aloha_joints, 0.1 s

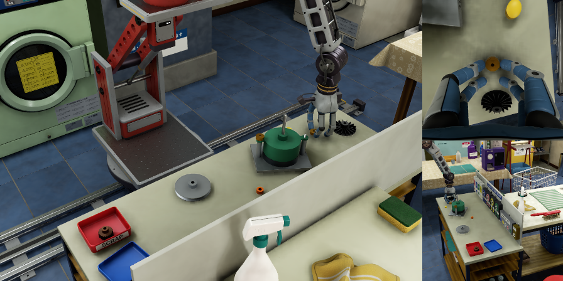R joints -21 76 79 0 25 -136, 755 221 16, 0 0 -100, -92 39 0, 25, tips 18 -20 146, 18 21 146, -18 20 147, -18 -20 147. Torso joints 565. Base. Camera 1548 -766 911, -65 45 -61, 57 82 0
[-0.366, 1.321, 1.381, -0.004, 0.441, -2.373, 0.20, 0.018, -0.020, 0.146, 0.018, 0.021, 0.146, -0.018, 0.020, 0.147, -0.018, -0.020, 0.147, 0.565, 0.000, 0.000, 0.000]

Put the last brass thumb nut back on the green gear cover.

[-0.366, 1.321, 1.380, -0.004, 0.440, -2.373, 0.05, 0.018, -0.015, 0.146, 0.018, 0.017, 0.146, -0.018, 0.015, 0.147, -0.018, -0.015, 0.147, 0.565, 0.000, 0.000, 0.000]
